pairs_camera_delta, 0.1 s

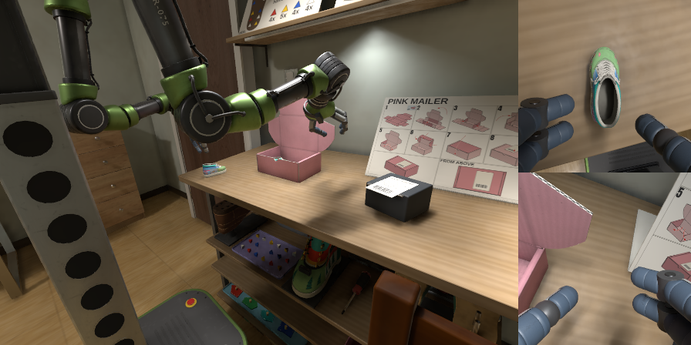R 245 -140 804, 56 44 70, 83 -20 -53, 41, tips 0 -30 145, 12 29 147, -12 29 146. L -233 -98 1008, 39 84 37, 48 16 -86, 47, tips 0 33 145, 12 -32 146, -12 -32 146. Base. Camera 1147, -9 -93 -36

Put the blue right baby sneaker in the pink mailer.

R: position x=+0 y=+0 z=+0 grip=-1 thumb thumb_x=+0 thumb_y=+0 thumb_z=+0 index index_x=+0 index_y=+0 index_z=+0 middle middle_x=+0 middle_y=+0 middle_z=+0 | L: position x=+9 y=+20 z=+5 rotation rx=+0.3 ry=-1.5 rz=-0.5 grip=+8 thumb thumb_x=+0 thumb_y=+4 thumb_z=+0 index index_x=+0 index_y=-4 index_z=+0 middle middle_x=+0 middle_y=-4 middle_z=+0 | base forward=+0 left=+0 turn_left=+0.0
